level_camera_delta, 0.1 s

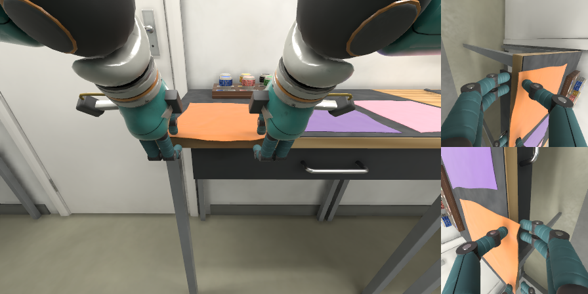R 81 145 299, -3 76 65, 1 65 -76, 19, tips 0 -20 144, 12 17 146, -12 17 146. L -92 145 297, 1 76 65, -1 -65 76, 20, tips 0 21 145, 12 -16 146, -12 -16 146. Base. Head 0 29. Camera 945, 0 48 88, 100 0 0

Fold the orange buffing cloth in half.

R501500502500500500494t500504499i500497499m500499500 L500500501500500500491t500491497i500506498m500505498 E500500
